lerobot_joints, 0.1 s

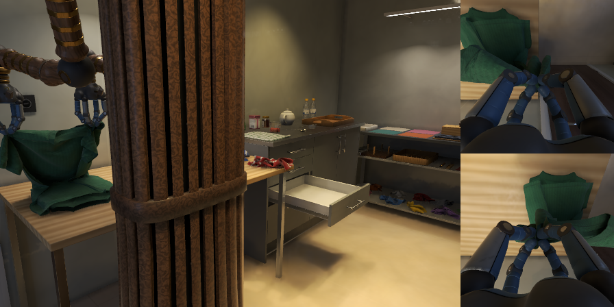R joints -15 18 -2 91 1 -109 -28, 644 -74 1126, 0 0 -100, 70 72 0, 12, tips 0 -16 174, 12 0 172, -1 15 173, -13 0 172. L joints -42 30 61 90 -27 -103 -66, 677 242 1124, 0 1 -100, -71 70 0, 7, tips 0 14 174, 12 1 173, 0 -13 173, -13 0 173. Torso joints 748. Base. Camera -809 517 1319, 69 -69 -22, -71 -70 0
{"right_j1.pos": -14.7, "right_j2.pos": 18.2, "right_j3.pos": -2.5, "right_j4.pos": 91.2, "right_j5.pos": 0.8, "right_j6.pos": -109.0, "right_j7.pos": -28.3, "right_grip.pos": 6, "right_thumb_x.pos": 0.0, "right_thumb_y.pos": -16.1, "right_thumb_z.pos": 174.0, "right_index_x.pos": 11.6, "right_index_y.pos": -0.5, "right_index_z.pos": 171.9, "right_middle_x.pos": -0.6, "right_middle_y.pos": 15.1, "right_middle_z.pos": 172.6, "right_ring_x.pos": -13.0, "right_ring_y.pos": -0.1, "right_ring_z.pos": 171.8, "left_j1.pos": -42.5, "left_j2.pos": 30.0, "left_j3.pos": 61.1, "left_j4.pos": 89.6, "left_j5.pos": -27.0, "left_j6.pos": -103.1, "left_j7.pos": -66.3, "left_grip.pos": 4, "left_thumb_x.pos": 0.0, "left_thumb_y.pos": 13.6, "left_thumb_z.pos": 173.9, "left_index_x.pos": 11.7, "left_index_y.pos": 1.4, "left_index_z.pos": 172.7, "left_middle_x.pos": 0.3, "left_middle_y.pos": -13.0, "left_middle_z.pos": 173.1, "left_ring_x.pos": -13.4, "left_ring_y.pos": -0.1, "left_ring_z.pos": 173.1, "t1.pos": 748.5, "forward.pos": 0.0, "left.pos": 0.0, "turn_left.pos": 0.0}

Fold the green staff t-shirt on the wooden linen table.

{"right_j1.pos": -14.6, "right_j2.pos": 17.9, "right_j3.pos": -2.7, "right_j4.pos": 90.7, "right_j5.pos": 0.8, "right_j6.pos": -108.3, "right_j7.pos": -28.2, "right_grip.pos": 0, "right_thumb_x.pos": 0.0, "right_thumb_y.pos": 4.4, "right_thumb_z.pos": 159.8, "right_index_x.pos": -16.8, "right_index_y.pos": -0.4, "right_index_z.pos": 150.1, "right_middle_x.pos": 0.0, "right_middle_y.pos": -14.2, "right_middle_z.pos": 150.7, "right_ring_x.pos": 14.9, "right_ring_y.pos": 0.0, "right_ring_z.pos": 150.5, "left_j1.pos": -42.6, "left_j2.pos": 29.7, "left_j3.pos": 61.3, "left_j4.pos": 89.1, "left_j5.pos": -26.7, "left_j6.pos": -102.5, "left_j7.pos": -66.1, "left_grip.pos": 0, "left_thumb_x.pos": 0.0, "left_thumb_y.pos": -7.1, "left_thumb_z.pos": 158.9, "left_index_x.pos": -18.4, "left_index_y.pos": 0.2, "left_index_z.pos": 147.9, "left_middle_x.pos": 0.2, "left_middle_y.pos": 18.4, "left_middle_z.pos": 148.3, "left_ring_x.pos": 18.3, "left_ring_y.pos": 0.0, "left_ring_z.pos": 148.3, "t1.pos": 774.3, "forward.pos": 0.1, "left.pos": 0.0, "turn_left.pos": 0.0}
